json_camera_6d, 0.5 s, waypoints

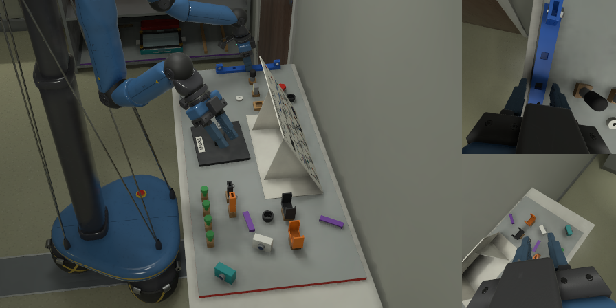R -9 -39 1434, 55 80 23, -58 56 -59, 33. L 70 -371 2266, 19 68 70, 13 69 -71, 46. Base. Camera 1348, 0 -72 -70
{"right": {"position": [-0.009, -0.039, 1.434], "rotation": [0.601, -0.192, -0.776, -0.579, 0.564, -0.589], "gripper": 0.033}, "left": {"position": [0.070, -0.371, 2.266], "rotation": [0.973, -0.227, -0.045, 0.129, 0.693, -0.709], "gripper": 0.046}, "base": [0.000, 0.000, 0.000]}

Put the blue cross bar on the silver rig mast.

{"right": {"position": [-0.010, -0.039, 1.433], "rotation": [0.601, -0.193, -0.776, -0.579, 0.564, -0.589], "gripper": 0.033}, "left": {"position": [0.071, -0.363, 2.275], "rotation": [0.972, -0.228, -0.047, 0.129, 0.694, -0.709], "gripper": 0.018}, "base": [0.000, 0.000, 0.000]}
